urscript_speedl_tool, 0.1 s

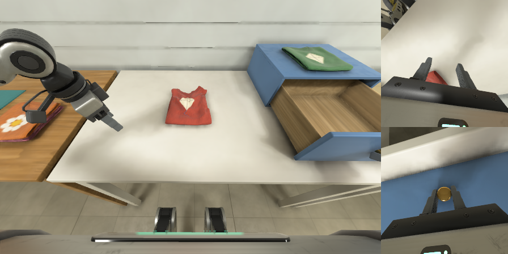R 562 343 161, 1 64 77, -100 0 1, 31. L -241 296 260, 15 98 14, -70 0 72, 60. Base. Head 0 52. Camera 1207, 0 78 62, 100 0 0

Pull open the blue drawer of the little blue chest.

speedl(in_tool([0.000, 0.000, 0.000, 0.00, 0.00, 0.00]), a=5) # right
rq_move(205) # right
speedl(in_tool([0.000, 0.000, 0.000, 0.00, 0.00, 0.00]), a=5) # left
rq_move(116) # left
set_base([0.000, 0.000, 0.00])
set_head([0.00, 0.00])
